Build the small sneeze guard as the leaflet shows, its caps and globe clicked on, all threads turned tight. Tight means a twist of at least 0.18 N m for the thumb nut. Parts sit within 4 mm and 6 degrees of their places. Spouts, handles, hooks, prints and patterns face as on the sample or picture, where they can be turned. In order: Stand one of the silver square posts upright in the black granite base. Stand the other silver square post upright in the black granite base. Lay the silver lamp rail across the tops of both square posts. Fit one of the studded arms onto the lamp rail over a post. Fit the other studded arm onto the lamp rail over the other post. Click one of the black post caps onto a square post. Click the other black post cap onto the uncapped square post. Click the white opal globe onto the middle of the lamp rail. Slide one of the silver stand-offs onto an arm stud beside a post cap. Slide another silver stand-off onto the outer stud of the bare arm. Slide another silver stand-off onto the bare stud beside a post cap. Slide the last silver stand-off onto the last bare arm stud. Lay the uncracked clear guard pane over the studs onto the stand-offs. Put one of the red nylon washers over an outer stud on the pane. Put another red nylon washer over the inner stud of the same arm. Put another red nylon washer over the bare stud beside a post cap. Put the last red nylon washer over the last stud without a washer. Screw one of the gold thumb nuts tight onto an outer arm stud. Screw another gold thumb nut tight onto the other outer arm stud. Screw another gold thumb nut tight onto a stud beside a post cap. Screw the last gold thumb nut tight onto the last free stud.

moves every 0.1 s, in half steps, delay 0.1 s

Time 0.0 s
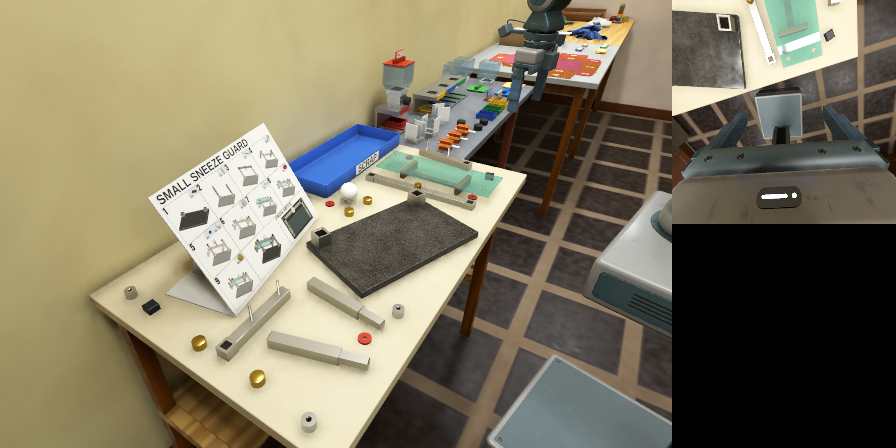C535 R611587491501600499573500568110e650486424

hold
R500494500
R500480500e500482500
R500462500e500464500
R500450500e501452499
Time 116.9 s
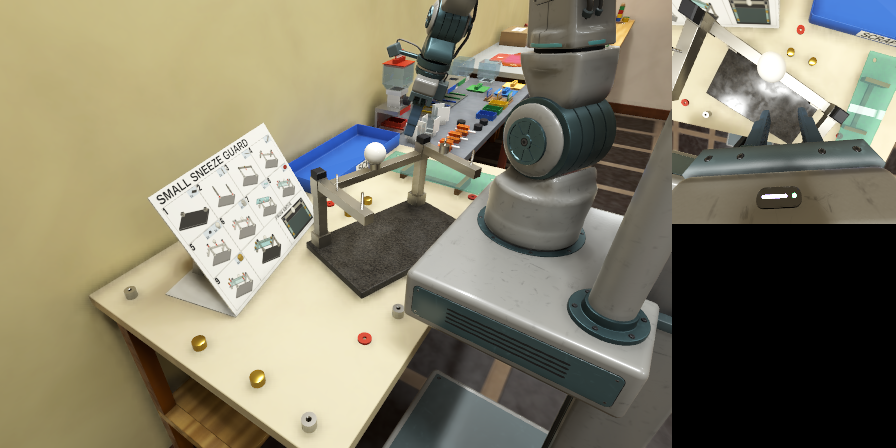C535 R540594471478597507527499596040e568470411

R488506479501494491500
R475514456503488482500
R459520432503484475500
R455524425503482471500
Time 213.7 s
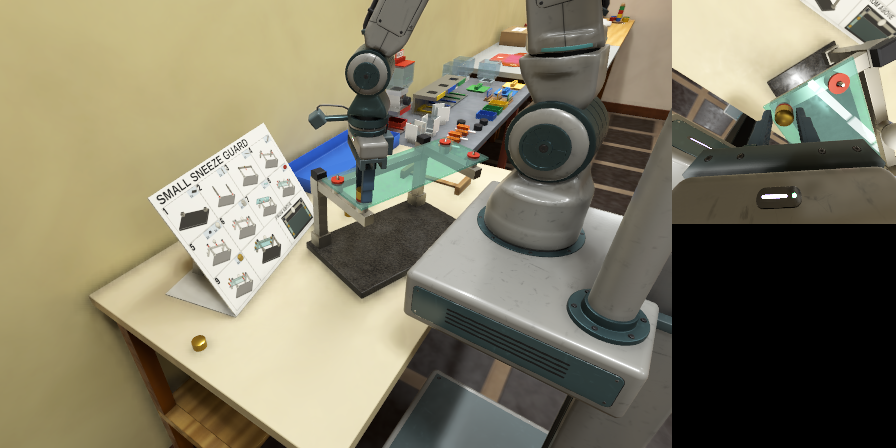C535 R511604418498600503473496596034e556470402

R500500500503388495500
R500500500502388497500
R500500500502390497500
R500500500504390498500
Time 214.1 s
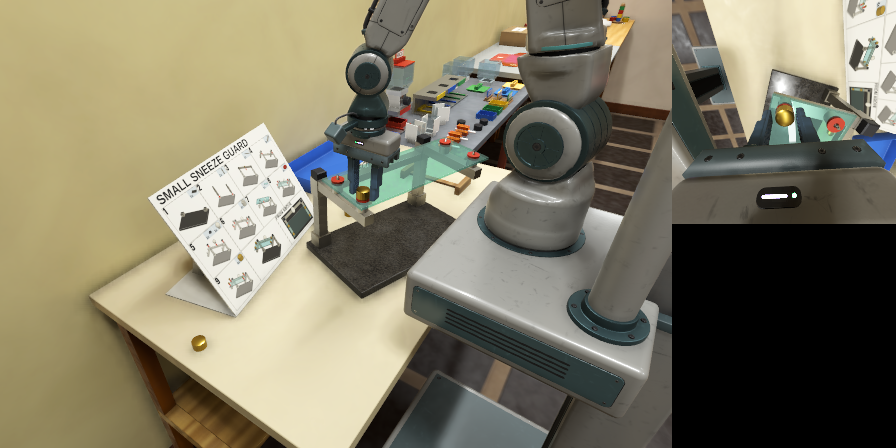C535 R511604418498600503408497539034e557470405

R499500502504388498500
R500500500503388495500
R500500500503396495500e508502523
R500500500501432498500
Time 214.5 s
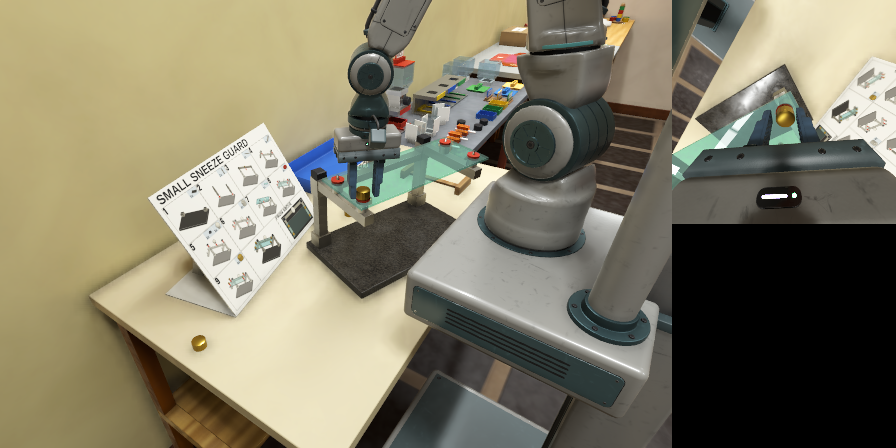C535 R511604418498600503404499471034e558471407

R502500501500472500500
hold
R498500499500500500466
R500500500500502500500
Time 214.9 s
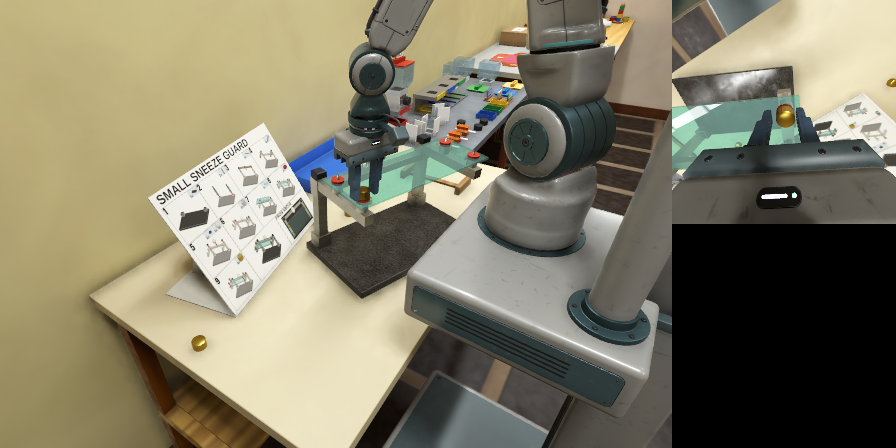C535 R511604418498600503418500443030e559471409

hold
hold
R500500500500508500500
R500500500499544502500
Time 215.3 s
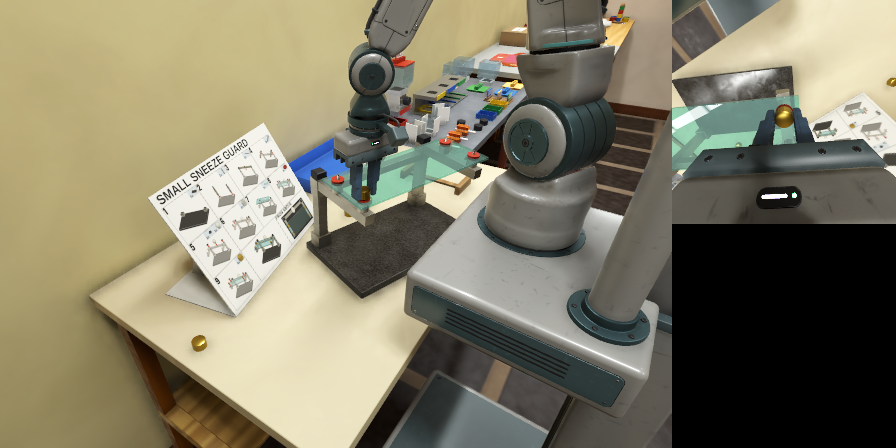C535 R511604418498600503417500444025e559471409

R500500500498584503500
R502498501498606503500
R502498501497612505500
R502500501497612505500
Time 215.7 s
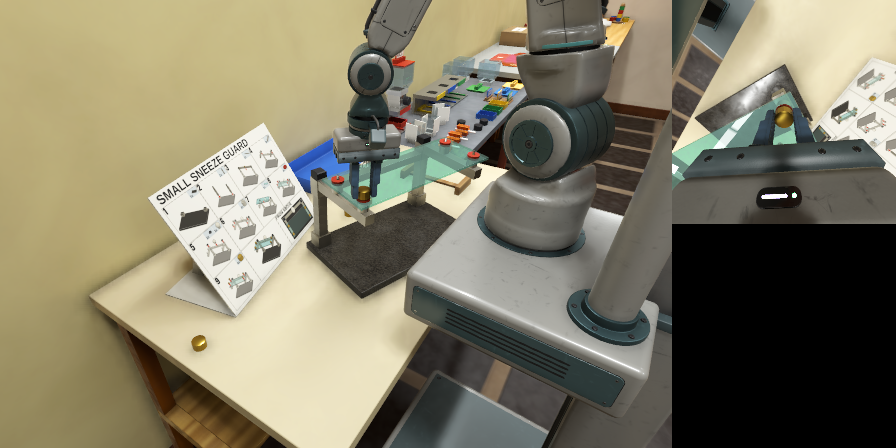C535 R511604418498600503401498489025e558471407

R500500500498612503500
R500498500498612503500
R500498500497612505500
R503498500497612505500
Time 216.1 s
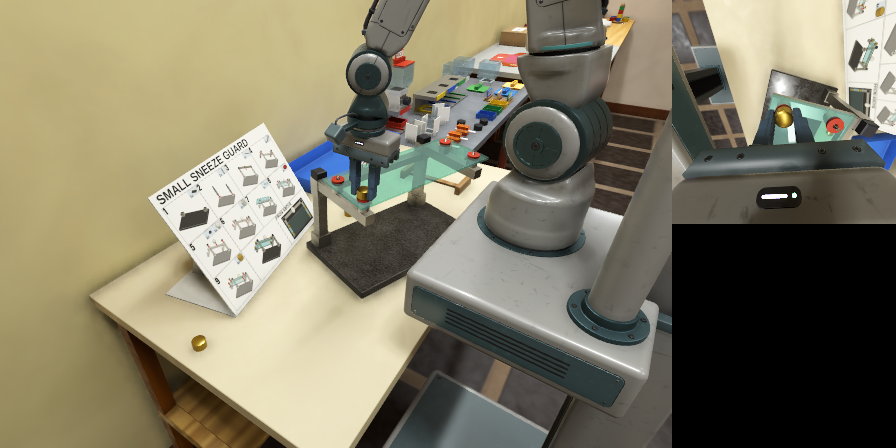C535 R511604418498600503430497571025e557470403

R501500498498612503500
R501498498498612503500
R501498498498612503500
R503498500497612505500
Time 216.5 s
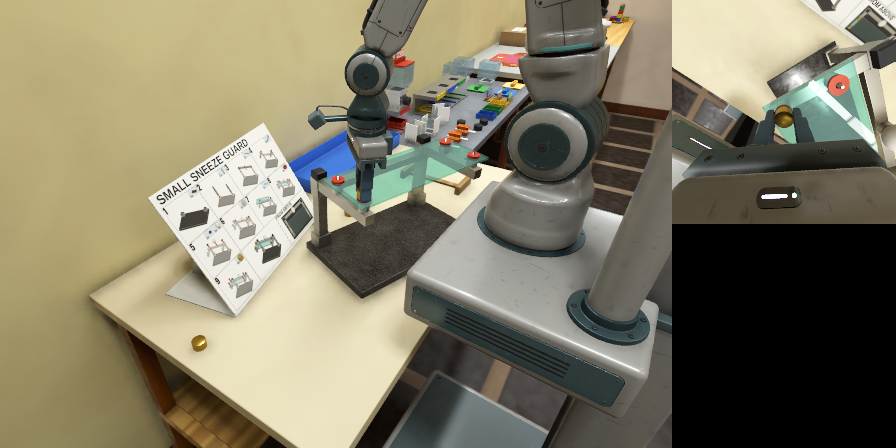C535 R511604418498600503492497600025e556470402

R503498500497612505500
R501498498498612503500
R501498498498612503500
R501498498498612503500
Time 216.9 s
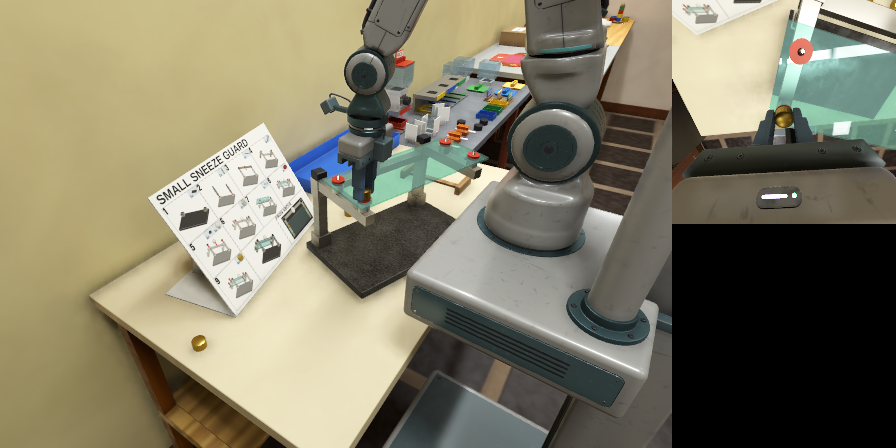C535 R511604418498600503573500568025e555470399

R501498498498612503500
R501498498498612503500
R501500498498610503500
R501500498497610505500
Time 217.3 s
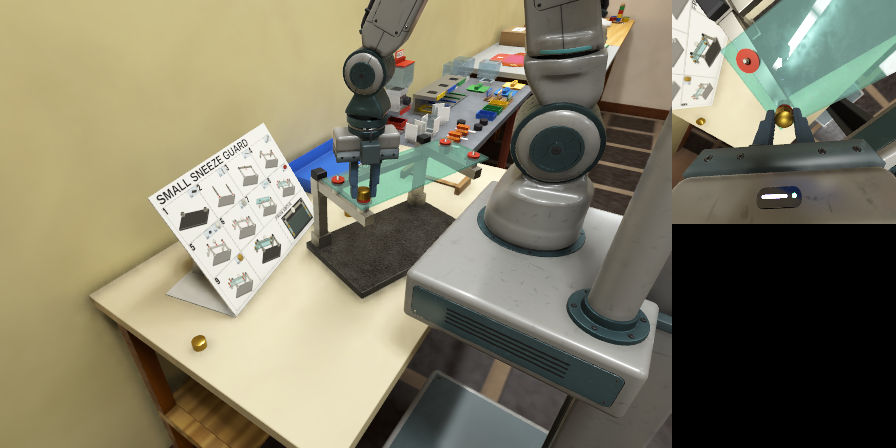C535 R511604418498600503600502496025e554470397

R501498498497612505500
R501498498497612505500
R501498498498612503500
R501500498498612503500
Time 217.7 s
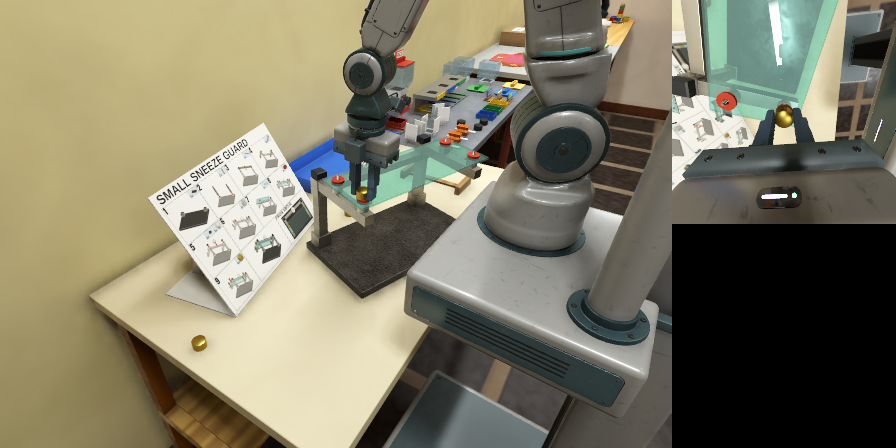C535 R511604418498600503574503433025e553470395

R501500498498606503500
R501498498498568503500
R500498500499528502500
hold
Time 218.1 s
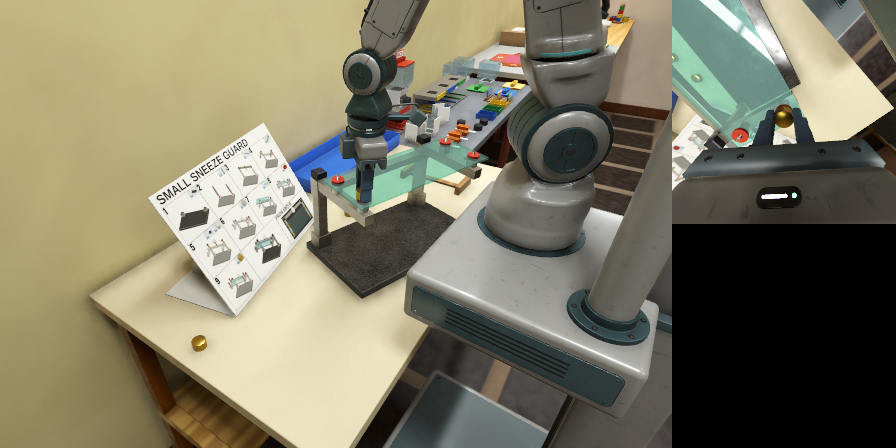C535 R511604418498600503514503401025e552470393

hold
R500498500500498500510
R500498500500498500509
R500500500500492500500
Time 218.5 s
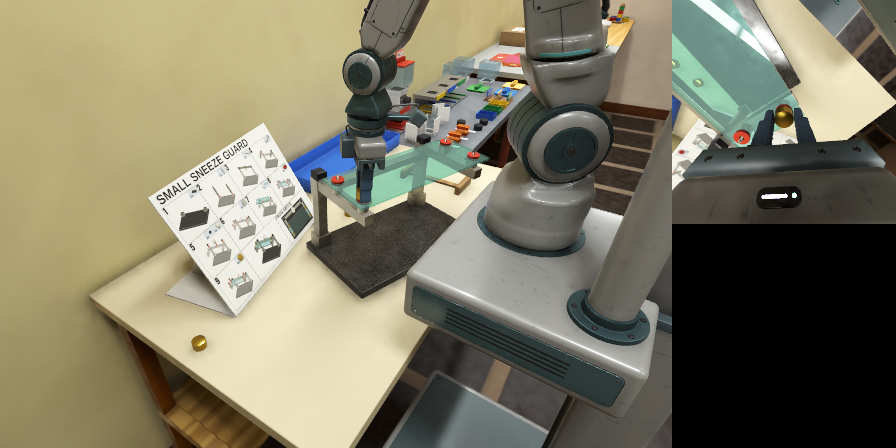C535 R511604418498600503513503401035e552470393

R500500500500456500500
R500500500501416498500
R500500500504392498500
R500500500505388496500
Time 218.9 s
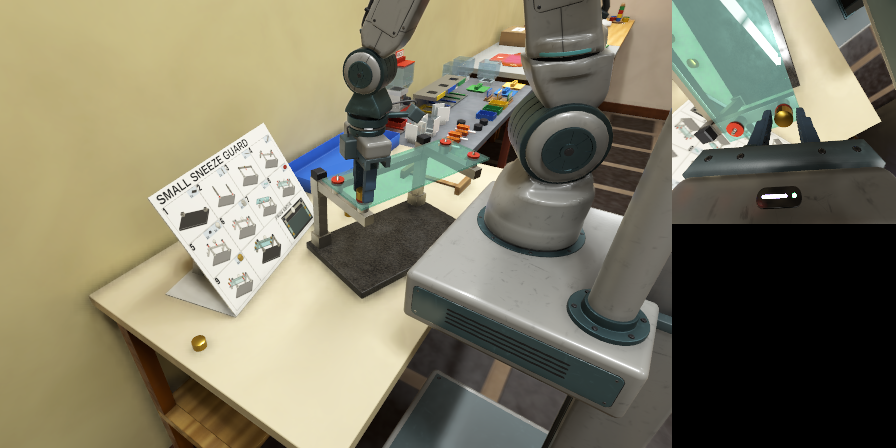C535 R511604418498600503541503409034e553470394

R500500500503388495500
R502500501503388495500
R502500501502388497500
R500500500502388497500
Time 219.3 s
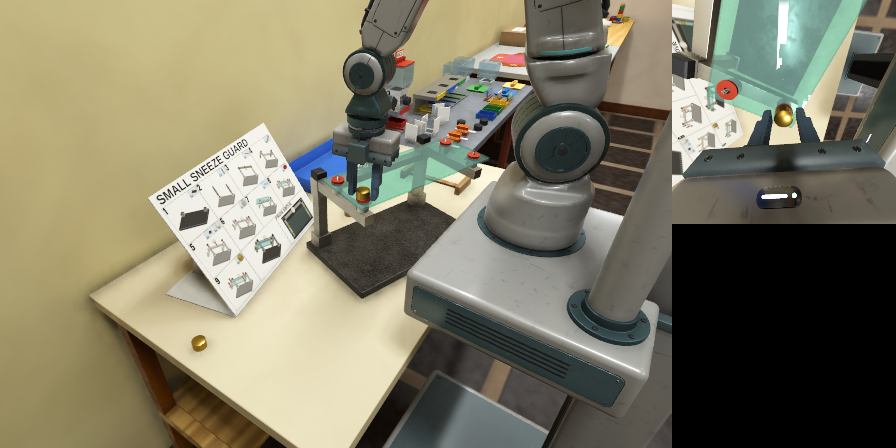C535 R511604418498600503594503466034e554470396

R500500500502388497500
R500500500503388495500
R502500501505388496500
R500500500504388498500
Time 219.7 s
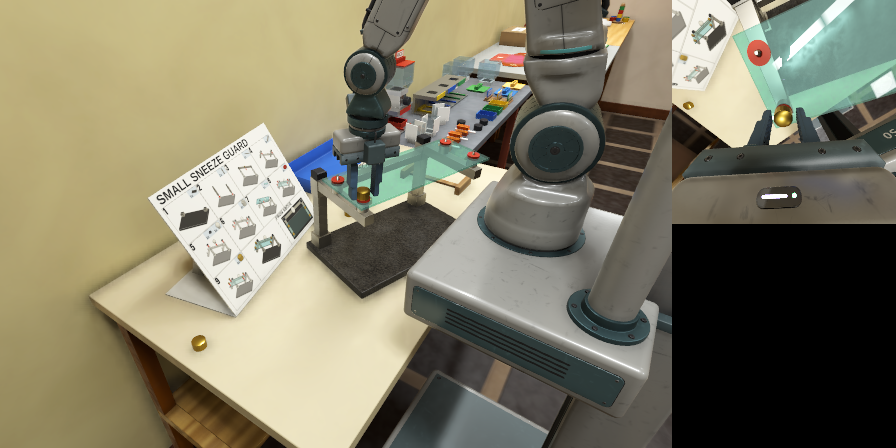C535 R511604418498600503585500552034e555470399

R500500500502388497500
R500500500503388495500
R500500500503388495500
R500500500503388495500
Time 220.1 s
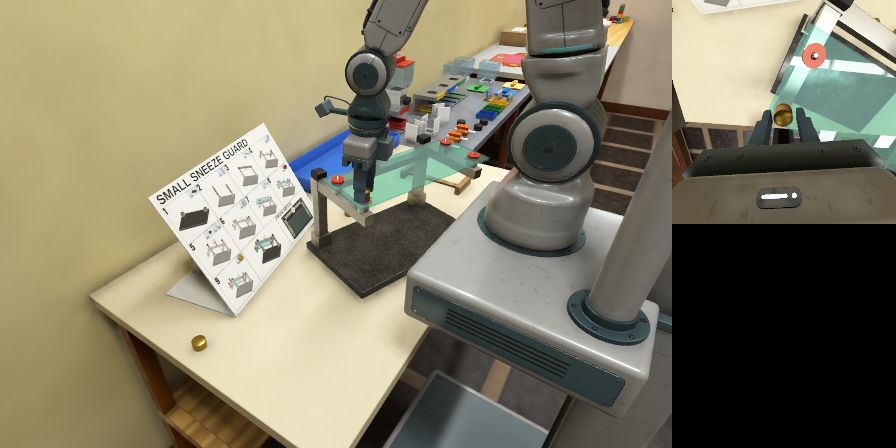C535 R511604418498600503522497598034e556470401

R502500501502388497500
R502500501502388497500
R500500500502388497500
R500500500503388495500
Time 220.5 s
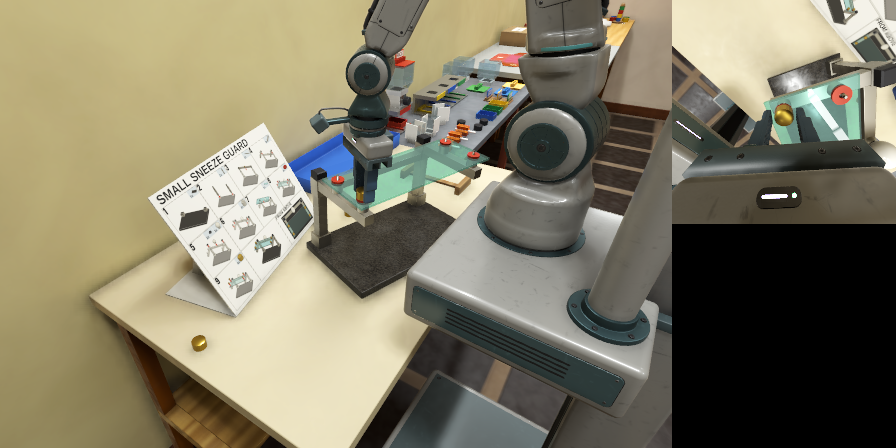C535 R511604418498600503446497584034e556470403

R499500502505388496500
R500498500504388498500
R500498500502388497500
R502500501503388495500
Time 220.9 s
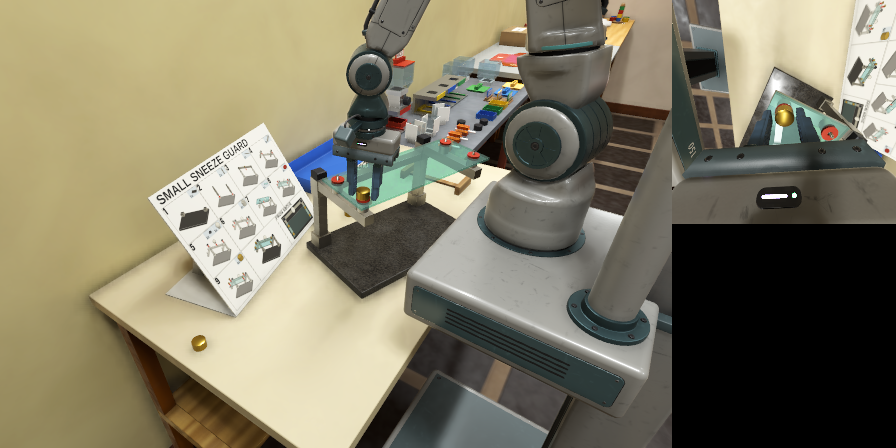C535 R511604418498600503404497529034e557470405

R499502502503388495500
R500500500502396497500
R500500500501432498500
hold
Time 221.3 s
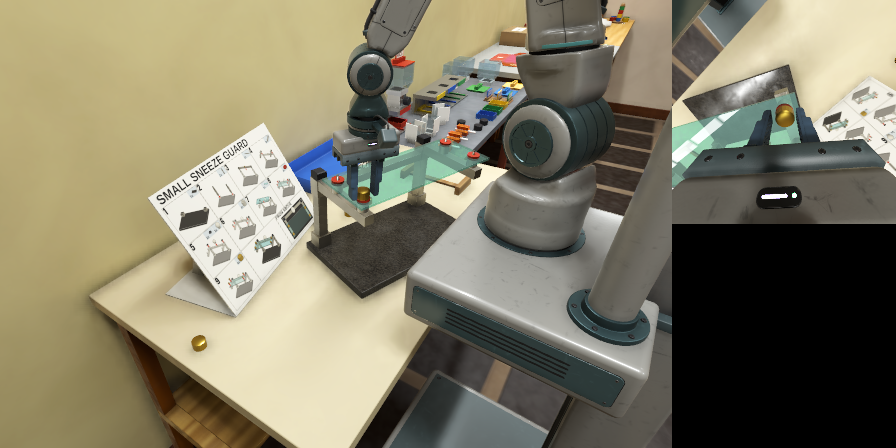C535 R511604418498600503412500453034e558471408

R500500500500496500500
R500500500500500500466
hold
hold
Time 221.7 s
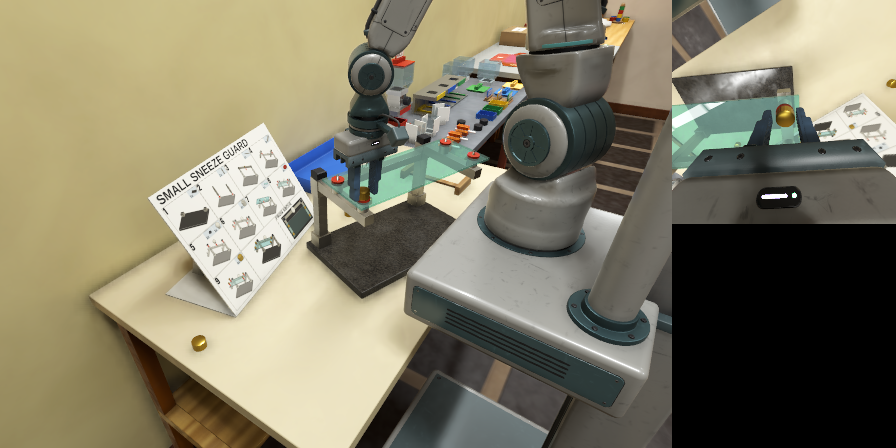C535 R511604418498600503418500443026e559471409

hold
R500500500500508500500
R500500500499544502500
R500500500498584503500
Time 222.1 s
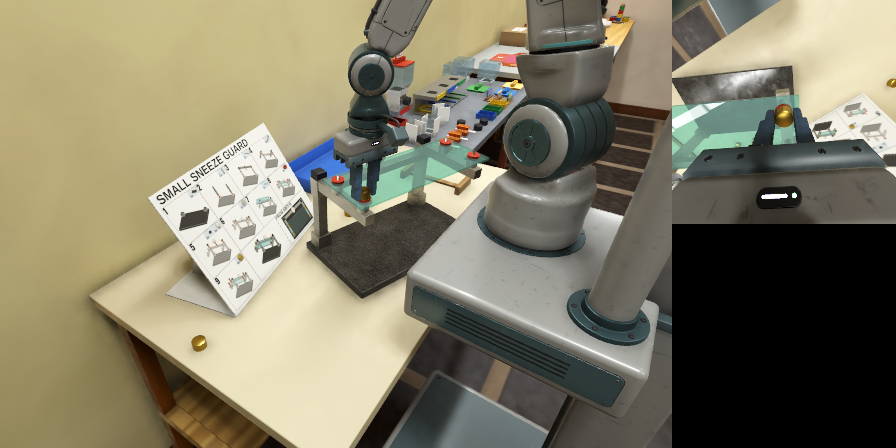C535 R511604418498600503415500447026e558471408

R500500500498606503500
R500500500497612505500
R502498501497612505500
R502498501497612505500
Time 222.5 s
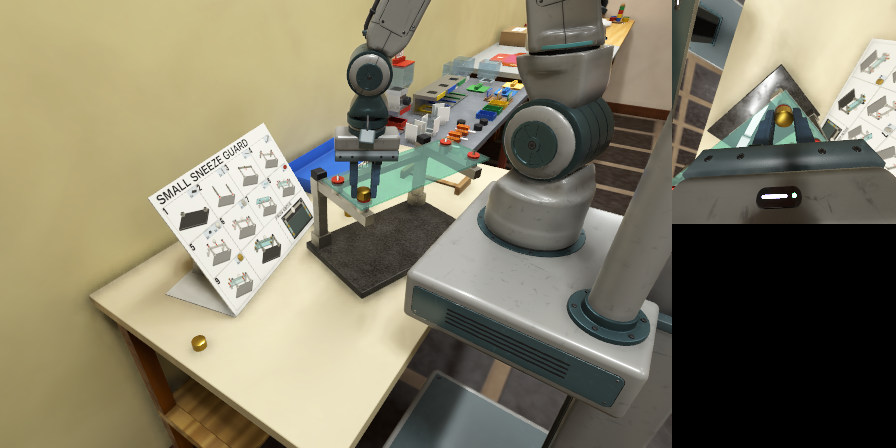C535 R511604418498600503400498508026e557471406

R500500500497612505500
R501500498497612505500
R501500498497612505500
R501498498497612505500
